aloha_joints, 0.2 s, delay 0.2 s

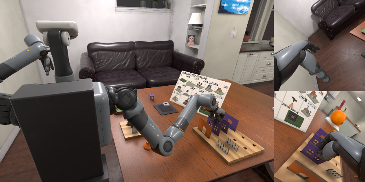R joints -22 28 71 101 17 -77 22, 77 -805 101, 1 -11 -99, 9 -99 11, 0, tips 17 40 123, 24 55 124, 6 54 124, -13 41 60. L joints 69 64 -35 116 67 -98 58, 583 167 372, 0 0 -100, -100 0 0, 96, tips 17 13 122, 29 -106 123, 6 -107 125, -18 -107 121. Torso joints 588. Base. Camera -521 -87 673, 86 -29 -42, -31 -95 1
[1.206, 1.109, -0.614, 2.017, 1.177, -1.715, 1.007, 1.00, 0.017, 0.013, 0.122, 0.029, -0.106, 0.123, 0.006, -0.107, 0.125, -0.018, -0.107, 0.121, -0.391, 0.483, 1.233, 1.757, 0.297, -1.335, 0.379, 0.00, 0.017, 0.040, 0.123, 0.024, 0.055, 0.124, 0.006, 0.054, 0.124, -0.013, 0.041, 0.060, 0.588, 0.000, 0.000, 0.000]

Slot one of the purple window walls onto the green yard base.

[1.206, 1.109, -0.614, 2.017, 1.177, -1.715, 1.007, 1.00, 0.017, 0.013, 0.122, 0.029, -0.106, 0.123, 0.006, -0.107, 0.125, -0.018, -0.107, 0.121, -0.401, 0.543, 1.268, 1.791, 0.335, -1.424, 0.373, 0.00, 0.022, 0.073, 0.105, 0.022, 0.036, 0.115, 0.006, 0.038, 0.115, -0.013, 0.042, 0.058, 0.588, 0.000, 0.000, 0.000]
